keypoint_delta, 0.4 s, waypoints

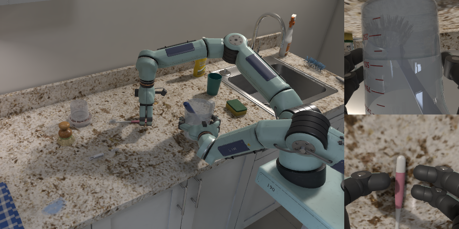R -51 879 1201, 0 100 -3, 6 -3 -100, 28, tips 0 -26 159, 15 24 160, -15 24 160. L 171 820 1139, -7 26 96, -100 0 -7, 104, tips 0 65 177, 15 -61 178, -15 -62 178. Camera 897, 4 57 82, 100 -8 0

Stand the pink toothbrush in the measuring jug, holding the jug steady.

R500521500499499505500499496t500500501i500501500m500501500 L500500500515500500485500498t500485500i500512500m500511500
